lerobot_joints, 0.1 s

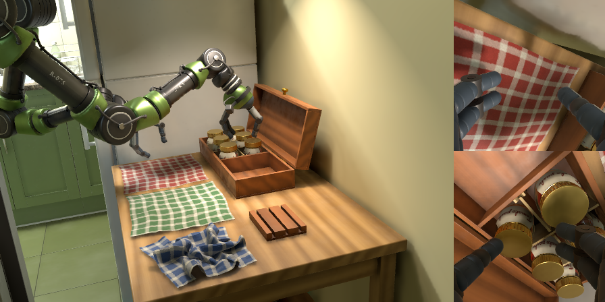R joints -29 34 79 -28 -82 -122, 661 63 119, 9 17 -98, -88 47 0, 54, tips 0 -36 145, 12 35 146, -12 35 146. L joints -26 -30 136 -50 -63 -125, 390 204 66, 38 16 -91, 84 37 41, 59, tips 0 39 145, 12 -37 147, -12 -37 147. Torso joints 586. Base. Camera 392 -1237 522, 15 93 -33, 98 -19 -7
{"right_j1.pos": -29.4, "right_j2.pos": 33.9, "right_j3.pos": 79.4, "right_j4.pos": -28.1, "right_j5.pos": -82.1, "right_j6.pos": -122.5, "right_grip.pos": 43, "right_thumb_x.pos": 0.0, "right_thumb_y.pos": -36.4, "right_thumb_z.pos": 144.8, "right_index_x.pos": 11.5, "right_index_y.pos": 35.3, "right_index_z.pos": 146.4, "right_middle_x.pos": -11.5, "right_middle_y.pos": 34.9, "right_middle_z.pos": 146.2, "left_j1.pos": -25.5, "left_j2.pos": -30.5, "left_j3.pos": 136.0, "left_j4.pos": -49.6, "left_j5.pos": -62.9, "left_j6.pos": -125.1, "left_grip.pos": 47, "left_thumb_x.pos": 0.0, "left_thumb_y.pos": 38.8, "left_thumb_z.pos": 145.5, "left_index_x.pos": 11.5, "left_index_y.pos": -37.4, "left_index_z.pos": 146.6, "left_middle_x.pos": -11.5, "left_middle_y.pos": -37.3, "left_middle_z.pos": 146.7, "t1.pos": 586.0, "forward.pos": 0.0, "left.pos": 0.0, "turn_left.pos": 0.0}

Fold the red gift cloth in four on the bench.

{"right_j1.pos": -29.3, "right_j2.pos": 34.0, "right_j3.pos": 79.2, "right_j4.pos": -28.0, "right_j5.pos": -82.0, "right_j6.pos": -122.5, "right_grip.pos": 43, "right_thumb_x.pos": 0.0, "right_thumb_y.pos": -35.8, "right_thumb_z.pos": 144.7, "right_index_x.pos": 11.5, "right_index_y.pos": 35.2, "right_index_z.pos": 146.5, "right_middle_x.pos": -11.5, "right_middle_y.pos": 35.3, "right_middle_z.pos": 146.2, "left_j1.pos": -26.1, "left_j2.pos": -29.0, "left_j3.pos": 135.3, "left_j4.pos": -50.2, "left_j5.pos": -64.7, "left_j6.pos": -124.6, "left_grip.pos": 47, "left_thumb_x.pos": 0.0, "left_thumb_y.pos": 39.1, "left_thumb_z.pos": 145.5, "left_index_x.pos": 11.5, "left_index_y.pos": -37.7, "left_index_z.pos": 146.6, "left_middle_x.pos": -11.5, "left_middle_y.pos": -37.7, "left_middle_z.pos": 146.8, "t1.pos": 586.0, "forward.pos": -5.2, "left.pos": 6.0, "turn_left.pos": -0.7}
